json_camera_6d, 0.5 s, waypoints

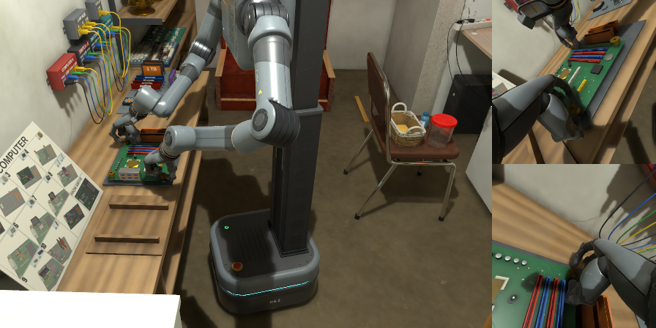R -434 -79 1517, 1 80 61, -93 -21 30, 17, tips 16 24 108, 26 70 109, 6 44 71, -13 40 64. L -273 42 1355, 0 80 60, 86 30 -41, 16, tips 17 -24 107, 26 -69 109, 6 -44 75, -13 -40 67. Base. Camera 872, 0 -80 -60
{"right": {"position": [-0.434, -0.079, 1.517], "rotation": [-0.365, 0.566, -0.739, -0.931, -0.215, 0.295], "gripper": 0.017, "thumb": [0.016, 0.024, 0.108], "index": [0.026, 0.070, 0.109], "middle": [0.006, 0.044, 0.071], "ring": [-0.013, 0.040, 0.064]}, "left": {"position": [-0.273, 0.042, 1.355], "rotation": [0.507, -0.516, 0.690, 0.862, 0.302, -0.407], "gripper": 0.016, "thumb": [0.017, -0.024, 0.107], "index": [0.026, -0.069, 0.109], "middle": [0.006, -0.044, 0.075], "ring": [-0.013, -0.040, 0.067]}, "base": [0.000, 0.000, 0.000]}

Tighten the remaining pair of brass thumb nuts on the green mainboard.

{"right": {"position": [-0.434, -0.103, 1.500], "rotation": [-0.365, 0.566, -0.739, -0.931, -0.215, 0.295], "gripper": 0.016, "thumb": [0.016, 0.024, 0.108], "index": [0.026, 0.070, 0.109], "middle": [0.006, 0.044, 0.075], "ring": [-0.013, 0.040, 0.066]}, "left": {"position": [-0.273, 0.018, 1.337], "rotation": [0.507, -0.516, 0.690, 0.862, 0.302, -0.407], "gripper": 0.016, "thumb": [0.017, -0.025, 0.107], "index": [0.025, -0.068, 0.109], "middle": [0.006, -0.044, 0.074], "ring": [-0.013, -0.041, 0.066]}, "base": [0.000, 0.000, 0.000]}
